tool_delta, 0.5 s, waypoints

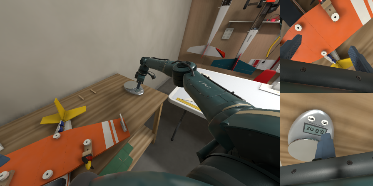R -13 424 619, -25 97 4, -15 0 -99, 0. L -406 286 111, 0 100 1, -90 -1 44, 107. Base. Head -27 38. Camera 495, 0 62 79, 100 0 0

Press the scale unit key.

R504501512500500500501 L500500500 B500500500 E501500
